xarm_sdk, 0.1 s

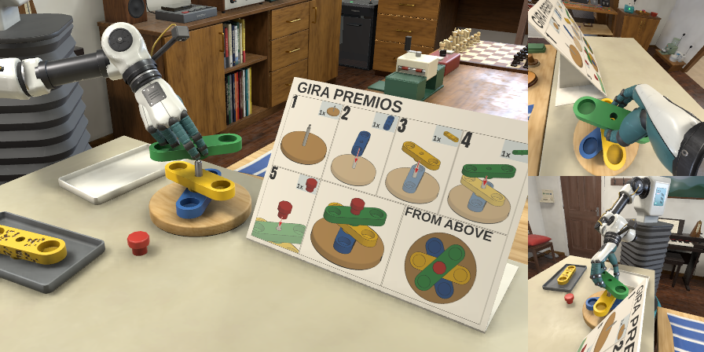R 492 -544 140, 43 11 -90, 23 -97 -1, 44, tips 15 16 124, 24 75 126, 6 75 125, -10 42 56, -22 41 51. Base. Camera 531 -1498 544, 8 89 -44, 100 -10 0
arm.set_servo_cartesian([491.8, -544.1, 139.8, -179.5, -26.2, 12.9])
arm.set_gripper_position(393)
arm.move_thumb(14.7, 16.0, 124.4)
arm.move_index(23.8, 75.4, 125.5)
arm.move_middle(6.5, 75.4, 125.5)
arm.move_ring(-10.3, 42.0, 56.2)
arm.move_little(-21.8, 41.3, 50.9)
base.move(0.0, 0.0, 0.0)

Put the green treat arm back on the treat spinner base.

arm.set_servo_cartesian([491.4, -544.2, 133.9, -179.5, -26.2, 12.9])
arm.set_gripper_position(265)
arm.move_thumb(16.9, 39.1, 119.5)
arm.move_index(22.6, 63.0, 123.4)
arm.move_middle(5.7, 62.8, 122.2)
arm.move_ring(-10.5, 42.2, 56.0)
arm.move_little(-21.4, 41.3, 50.8)
